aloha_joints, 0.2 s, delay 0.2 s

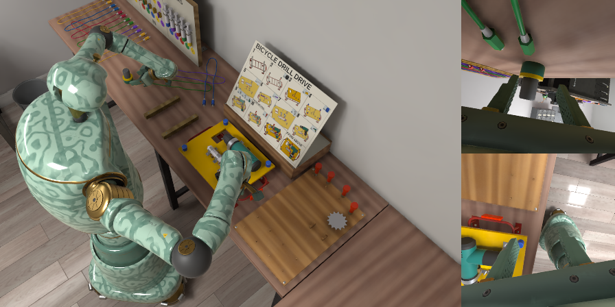R joints 131 62 -122 118 135 -100 133, 406 -299 226, 0 0 -100, -78 -62 0, 61. L joints 77 67 -107 94 126 -147 48, 286 542 43, -60 59 -55, -70 -72 -1, 59. Torso joints 363. Base. Camera 161 -829 1349, 22 52 -83, 92 -40 0
[1.347, 1.168, -1.875, 1.635, 2.199, -2.559, 0.834, 0.53, 2.290, 1.076, -2.123, 2.062, 2.356, -1.737, 2.327, 0.55, 0.363, 0.000, 0.000, 0.000]

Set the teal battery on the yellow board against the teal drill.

[1.323, 1.181, -1.855, 1.622, 2.160, -2.535, 0.793, 0.53, 2.291, 1.076, -2.123, 2.063, 2.356, -1.738, 2.328, 0.55, 0.363, 0.000, 0.000, 0.000]
